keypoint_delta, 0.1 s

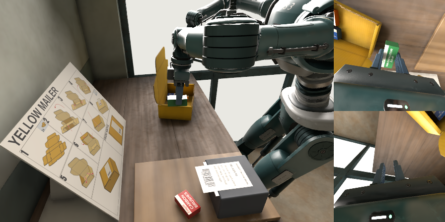R 106 342 1033, -7 99 8, -82 -1 -58, 24. L 32 347 636, -7 100 0, 1 0 -100, 31. Base. Camera 1296, -1 53 85, 100 3 0

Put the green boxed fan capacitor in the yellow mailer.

R500501500501500500501500500 L501506558496500508505500498 B500500500
